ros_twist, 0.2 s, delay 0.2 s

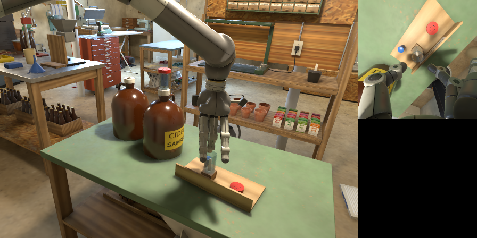R 680 -185 158, -1 0 -100, -69 -72 0, 52, tips 0 -39 176, 30 124 157, 0 37 178, -30 122 159. Base. Camera 121 -600 538, 65 64 -41, 72 -69 4

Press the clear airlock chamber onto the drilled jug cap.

twist: {linear: {x: 0.008, y: -0.006, z: -0.013}, angular: {x: 0.00, y: 0.00, z: 0.00}}
gripper: {position: 0.051}
thumb: {thumb_x: 0.000, thumb_y: 0.000, thumb_z: 0.000}
index: {index_x: 0.000, index_y: 0.000, index_z: 0.000}
middle: {middle_x: 0.000, middle_y: 0.000, middle_z: 0.000}
ring: {ring_x: 0.000, ring_y: 0.000, ring_z: 0.000}
cmd_vel: {linear: {x: 0.000, y: 0.000}, angular: {z: 0.00}}
